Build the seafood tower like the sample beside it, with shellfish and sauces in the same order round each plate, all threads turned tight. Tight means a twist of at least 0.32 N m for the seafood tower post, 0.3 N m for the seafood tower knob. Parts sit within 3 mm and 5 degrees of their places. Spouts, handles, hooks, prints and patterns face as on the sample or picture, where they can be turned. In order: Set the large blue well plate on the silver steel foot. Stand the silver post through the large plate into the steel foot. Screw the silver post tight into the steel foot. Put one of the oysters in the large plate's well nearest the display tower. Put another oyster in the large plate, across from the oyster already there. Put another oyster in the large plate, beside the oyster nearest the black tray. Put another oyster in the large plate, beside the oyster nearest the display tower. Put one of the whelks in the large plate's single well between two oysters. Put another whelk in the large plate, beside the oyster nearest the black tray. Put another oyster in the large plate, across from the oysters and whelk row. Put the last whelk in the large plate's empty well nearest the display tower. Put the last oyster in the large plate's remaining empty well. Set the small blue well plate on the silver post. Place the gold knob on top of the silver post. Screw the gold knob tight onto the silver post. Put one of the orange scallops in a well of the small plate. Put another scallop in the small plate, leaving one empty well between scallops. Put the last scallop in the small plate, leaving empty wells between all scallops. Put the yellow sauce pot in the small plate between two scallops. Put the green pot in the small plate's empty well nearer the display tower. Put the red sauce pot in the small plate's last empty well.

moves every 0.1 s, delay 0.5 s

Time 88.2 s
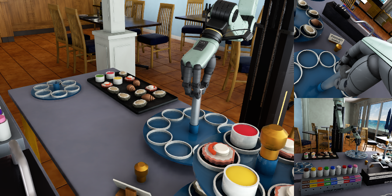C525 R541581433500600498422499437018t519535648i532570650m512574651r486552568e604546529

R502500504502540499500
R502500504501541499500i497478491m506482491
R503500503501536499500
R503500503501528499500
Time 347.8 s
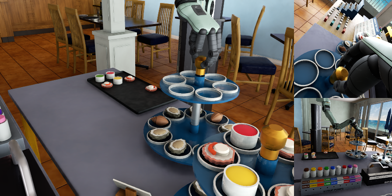C525 R542555433500600500544500410030t520530648i530580650m508579649r486551567e557528531

R500501500500539500500
R500500500500538500500
R499500500501539500500
R499501500501540501500
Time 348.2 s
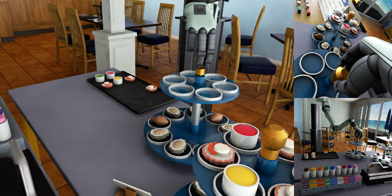C525 R542555433500600500487500401030t519530648i530580650m508579649r486551567e567536536

R500501500500540501500
R499500500500540500500
R499500499501538500500
R499501499501535500500
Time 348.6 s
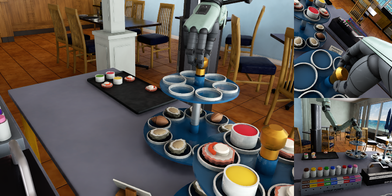C525 R542555433500600499439500421030t519530648i530580650m508579649r486551567e575536534

R499500500500532500500
R499500500500527500500
R499500500501520500500
R499500500501511500500
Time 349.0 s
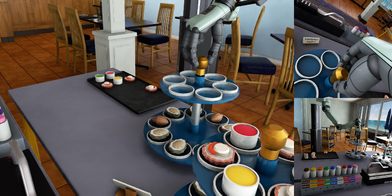C525 R542555433500600499402500479030t519530648i530579650m508579649r486551567e580528524

R499500500500503500500
hold
hold
R499500500500499500500t504528492i499486496m499487495
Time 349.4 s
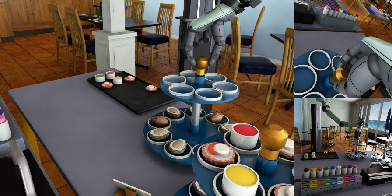C525 R542555433500600499404500527030t518530648i530579650m508579649r486551567e581514514

R499500500500497500500t501508498i500496499m500496499
R499500500500496500500t500499500i500501500m500501500
R499500500500495500500
R499501499500493499500i499501500m500501500
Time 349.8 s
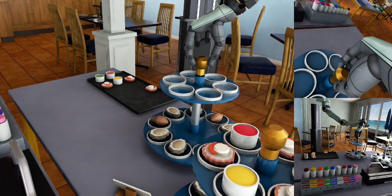C525 R542555433499600500407500536030t519530648i530579650m508579649r486551567e581510511

R500501499500490500500t500501500i499501500m500501500
R500500500500481500500t500498500i500503500m500504500
R500501500501472500500t500496500i500506500m500508500r500499504
R500501500500466500500r500499506
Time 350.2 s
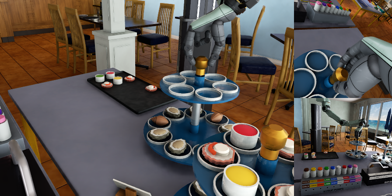C525 R542555433499600499406500534033t519528648i531580650m508580650r486551567e581511512

R500500501500462500500t500499500m500503500r500499506
R500500501500460500500r500499507
R500500500499460500500r500499506
R500500500499461500500t500501500r500499505
